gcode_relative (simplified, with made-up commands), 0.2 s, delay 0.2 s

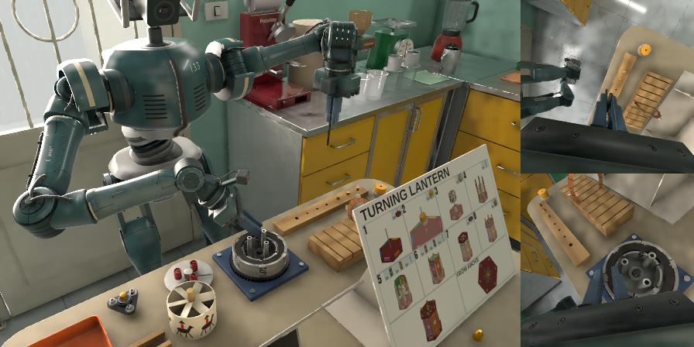R 471 10 885, 34 59 -73, 86 -51 0, 17. L 394 313 1061, 0 0 -100, 99 13 0, 5. Base. Camera 1049 -415 1456, -69 52 -51, 60 80 1

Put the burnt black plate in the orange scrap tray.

T1 G91 G1 X-0.3 Y-0.2 Z1.0 A0.0 B0.0 C0.0 S0.0
T2 G91 G1 X0.0 Y0.0 Z0.0 A0.0 B0.0 C0.0 S0.0
